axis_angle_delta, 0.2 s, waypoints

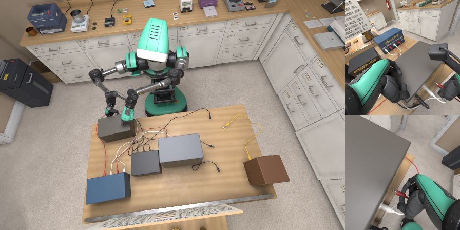R 525 -367 30, 22 31 -93, 9 -95 -29, 1, tips 18 34 106, 19 56 108, 6 46 62, -11 43 56, -22 42 51. L 605 -261 136, -10 -34 -94, -96 27 0, 13, tips 17 -27 106, 17 -67 108, 6 -43 75, -10 -40 67, -21 -39 60. Base. Camera 1073 79 1110, -43 0 -90, 10 99 -5

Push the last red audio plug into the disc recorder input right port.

right position: 0.9 0.0 -0.1; rotation: 0.44 -0.89 0.12 0.3; gripper: 0.0; thumb: 0.1 1.0 -0.5; index: 0.3 -1.2 -0.8; middle: 0.0 0.0 0.0; ring: 0.0 0.0 0.0; little: 0.1 0.0 0.0
left position: 0.0 0.0 -1.1; rotation: 0.27 0.42 0.87 0.9; gripper: 1.9; thumb: -0.2 0.6 0.4; index: -0.1 -0.1 0.1; middle: 0.0 0.0 0.0; ring: 0.0 0.0 0.0; little: 0.0 -0.1 0.0
base: 0.0 0.0 0.0
